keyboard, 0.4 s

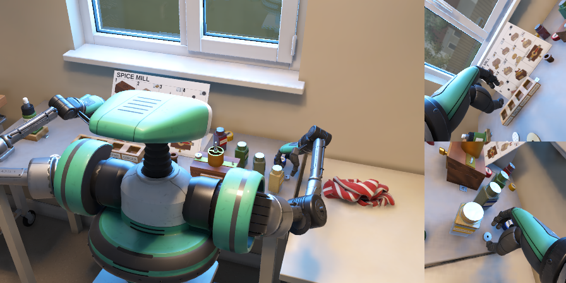R 277 1016 1297, 0 100 0, -68 0 73, 40, tips 15 20 124, 24 74 126, 6 74 125, -10 40 66, -21 39 60. L -394 812 1320, -5 89 45, -56 35 -75, 33, tips 16 -23 124, 24 -70 125, 6 -71 125, -10 -40 66, -21 -39 60. Base. Camera 1064, 0 57 83, 100 0 0

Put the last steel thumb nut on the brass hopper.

R> f2 L> a1 f2
